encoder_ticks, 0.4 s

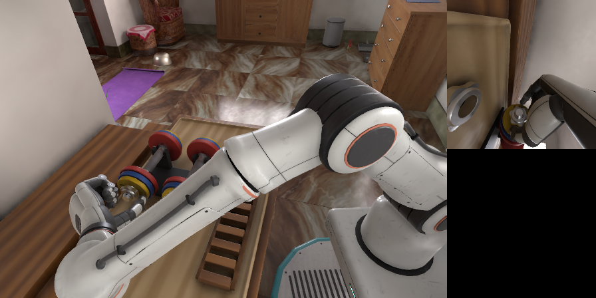R joints -15 41 82 -103 87 22, 732 -91 86, -26 -86 -43, 95 -30 3, 40, tips 21 24 176, 21 108 178, 9 62 105, -14 57 93, -30 56 84. Torso joints 362. Base. Camera 463 332 596, 2 -76 -65, -100 1 -4
1878,2520,2979,875,3039,2303,40,21,24,176,21,108,178,9,62,105,-14,57,93,-30,56,84,362,0,0,2048

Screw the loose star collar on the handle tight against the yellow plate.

1882,2520,2978,878,3037,2293,32,21,29,176,21,102,178,9,62,105,-14,58,93,-30,56,84,362,0,0,2048
